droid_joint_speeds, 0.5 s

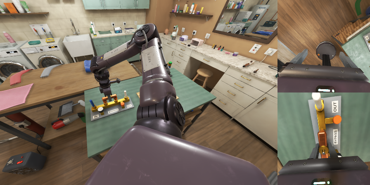R joints -39 120 15 97 -60 20 75, 449 -456 98, 0 0 -100, -66 75 0, 29. L joints 145 20 -123 97 -75 49 158, 470 100 334, 0 0 -100, 0 -100 0, 110. Torso joints 738. Base. Head -70 44. Camera 83 -80 614, 24 -68 -69, -94 -34 0

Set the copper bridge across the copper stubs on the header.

[-0.02, 0.00, 0.00, 0.00, 0.01, 0.00, 0.00, 0.54, 0.00, 0.00, 0.00, 0.00, 0.00, 0.00, 0.00, 0.00, 0.000, 0.000, 0.000, 0.000, 0.00, 0.00]
